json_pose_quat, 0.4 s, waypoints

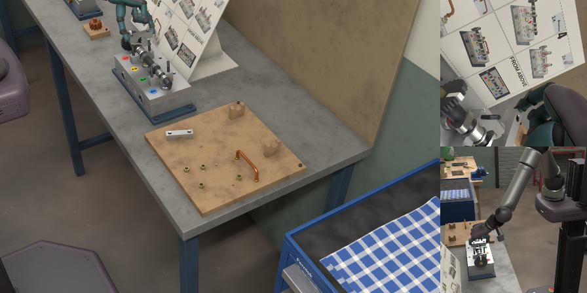R 528 179 150, -1 -50 -87, 100 -2 0, 45, tips 15 7 125, 15 88 126, 6 45 63, -10 43 56, -22 42 51. Base. Camera -13 -1066 971, 41 60 -69, 84 -53 3
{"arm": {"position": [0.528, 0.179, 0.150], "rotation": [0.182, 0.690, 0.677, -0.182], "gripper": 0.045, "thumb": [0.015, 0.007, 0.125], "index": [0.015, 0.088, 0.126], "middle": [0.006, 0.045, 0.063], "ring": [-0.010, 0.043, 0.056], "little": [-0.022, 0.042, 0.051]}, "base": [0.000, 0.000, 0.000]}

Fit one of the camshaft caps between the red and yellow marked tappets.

{"arm": {"position": [0.528, 0.181, 0.143], "rotation": [0.181, 0.690, 0.677, -0.180], "gripper": 0.029, "thumb": [0.016, 0.026, 0.123], "index": [0.016, 0.070, 0.125], "middle": [0.007, 0.045, 0.063], "ring": [-0.010, 0.044, 0.056], "little": [-0.021, 0.041, 0.052]}}
